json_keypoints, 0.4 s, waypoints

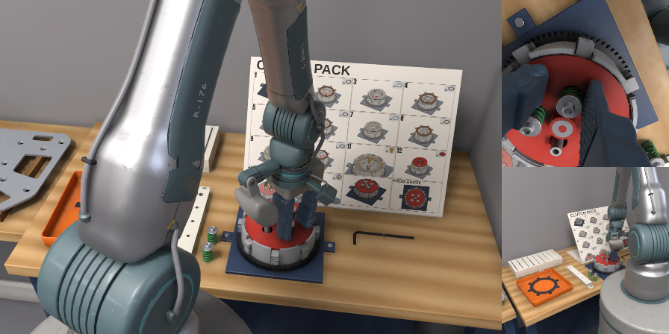R 400 -48 71, 0 0 -100, -88 47 1, 34. Camera -203 -259 754, 70 33 -64, 43 -90 0
{"arm": {"points": [400.3, -48.0, 190.8, 423.8, -60.1, 70.7, 375.9, -34.9, 70.9]}}

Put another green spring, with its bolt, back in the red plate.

{"arm": {"points": [395.9, -38.6, 221.2, 419.7, -52.1, 101.2, 372.7, -25.3, 101.1]}}
